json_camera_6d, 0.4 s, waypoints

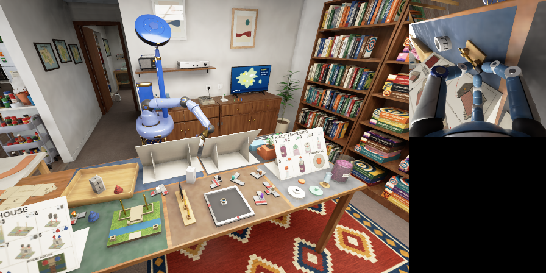R -123 123 1412, -66 72 20, 74 67 2, 20, tips 0 -20 145, 15 9 144, -15 8 144. Base. Camera 801, -2 -88 -47
{"arm": {"position": [-0.123, 0.123, 1.412], "rotation": [0.120, -0.163, 0.979, 0.742, 0.671, 0.021], "gripper": 0.020, "thumb": [0.000, -0.020, 0.145], "index": [0.015, 0.009, 0.144], "middle": [-0.015, 0.008, 0.144]}, "base": [0.000, 0.000, 0.000]}

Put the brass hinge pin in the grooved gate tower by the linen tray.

{"arm": {"position": [-0.123, 0.125, 1.413], "rotation": [0.120, -0.164, 0.979, 0.743, 0.669, 0.021], "gripper": 0.030, "thumb": [0.000, -0.027, 0.147], "index": [0.018, 0.010, 0.147], "middle": [-0.018, 0.010, 0.147]}, "base": [0.000, 0.000, 0.000]}
